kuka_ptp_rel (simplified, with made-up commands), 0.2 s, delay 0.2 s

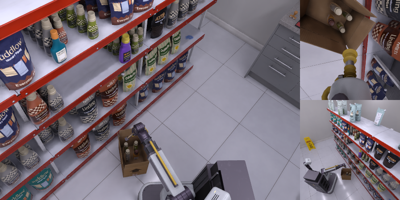R joints 61 97 43 17 4 -83 63, 343 -505 576, 18 -18 -97, 80 -54 25, 40. Torso joints 197. Camera 436 368 2390, -11 -55 -83, -99 5 10

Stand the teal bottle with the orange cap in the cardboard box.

PTP_REL {A1 -1.93, A2 4.48, A3 -0.7, A4 -0.4, A5 -0.97, A6 -0.52, A7 5.99}
